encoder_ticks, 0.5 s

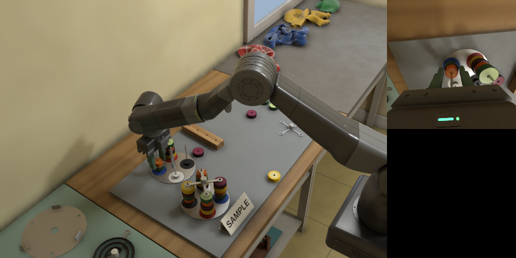R joints -21 66 45 0 69 21, 731 191 53, 0 0 -100, 0 -100 0, 39. Torso joints 449. Base. Camera -3 862 983, 50 -59 -63, -79 -60 -6
1806,2802,2555,2047,2834,2289,39,449,0,0,2048

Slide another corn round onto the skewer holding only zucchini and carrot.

1806,2787,2550,2047,2853,2289,39,449,0,0,2048
